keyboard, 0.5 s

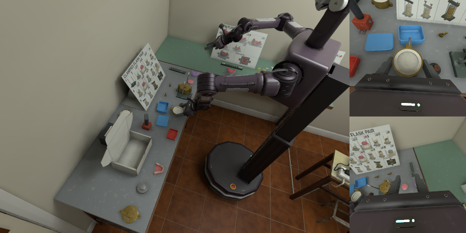R 290 714 1206, -69 64 34, 44 0 90, 39. L 112 1002 847, -72 66 23, 30 0 95, 80. Base. Camera 1039, 7 78 62, 100 -8 0

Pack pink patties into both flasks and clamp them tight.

L> d70 r32 w57 x10
